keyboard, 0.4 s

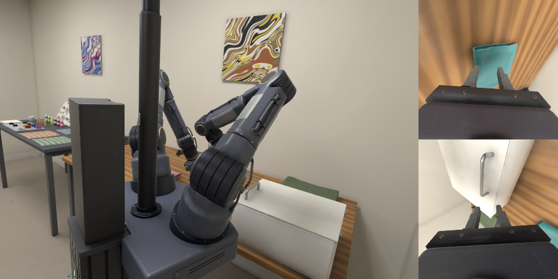R 153 309 873, 70 71 -5, -68 69 26, 36. L -8 469 1150, 40 88 26, 53 -45 72, 42. Base. Camera 550, 2 23 97, 100 -8 0

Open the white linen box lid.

R> d5 f5 s34 i1 e8 l2 x1
